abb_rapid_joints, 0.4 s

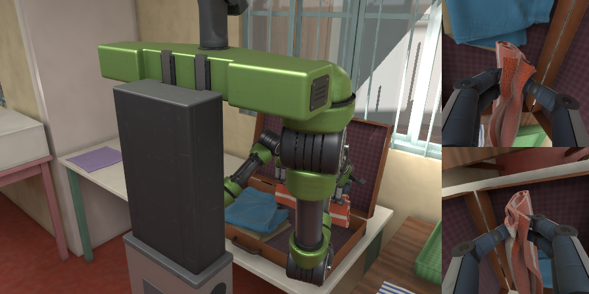R joints -18 6 120 -19 -75 -160, 564 -113 1006, 24 -1 -97, -97 9 -24, 7, tips 0 -12 142, 12 11 144, -12 13 144. L joints -17 6 120 -18 -75 -161, 565 116 1007, 24 0 -97, 97 8 24, 6, tips 0 13 143, 12 -11 144, -12 -11 144. Torso joints 664. Base. Camera -568 -541 1699, 69 61 -39, 65 -76 -2
T_ROB_R: MoveAbsJ [-17.9,6.2,119.6,-18.5,-74.7,-160.3], vmax, fine, tool0;
T_ROB_R: g_MoveTo 6.5;
T_ROB_R: Set_thumb [0.0,-11.8,142.1];
T_ROB_R: Set_index [11.5,10.9,143.7];
T_ROB_R: Set_middle [-11.5,12.7,144.2];
T_ROB_L: MoveAbsJ [-17.1,6.1,119.9,-17.6,-74.5,-161.1], vmax, fine, tool0;
T_ROB_L: g_MoveTo 6.3;
T_ROB_L: Set_thumb [0.0,12.9,142.9];
T_ROB_L: Set_index [11.5,-10.5,143.6];
T_ROB_L: Set_middle [-11.5,-10.6,143.8];
Set_torso [664.0];
Set_base [0.0,0.0,0.0];

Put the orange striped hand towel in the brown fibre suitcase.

T_ROB_R: MoveAbsJ [-18.7,4.0,120.8,-19.3,-73.9,-159.3], vmax, fine, tool0;
T_ROB_R: g_MoveTo 0.0;
T_ROB_R: Set_thumb [0.0,12.3,128.8];
T_ROB_R: Set_index [11.5,-7.1,135.6];
T_ROB_R: Set_middle [-11.5,-8.0,135.1];
T_ROB_L: MoveAbsJ [-17.5,3.7,121.3,-18.0,-73.7,-160.5], vmax, fine, tool0;
T_ROB_L: g_MoveTo 0.0;
T_ROB_L: Set_thumb [0.0,-12.8,128.3];
T_ROB_L: Set_index [11.5,7.9,135.6];
T_ROB_L: Set_middle [-11.5,8.2,134.9];
Set_base [-0.1,0.1,0.0];
